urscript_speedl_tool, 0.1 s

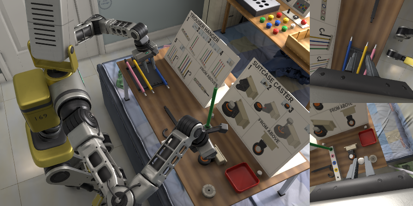R 197 929 577, 44 88 16, 34 0 -94, 19. L -22 1009 1086, 22 97 -7, -86 17 -48, 27. Base. Camera 1455, 0 76 65, 100 0 0

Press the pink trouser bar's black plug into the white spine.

speedl(in_tool([0.000, 0.000, 0.000, 0.00, 0.00, 0.00]), a=5) # right
rq_move(254) # right
speedl(in_tool([-0.200, 0.086, 0.061, 0.08, -0.69, 0.12]), a=5) # left
rq_move(193) # left
set_base([0.000, 0.000, 0.00])
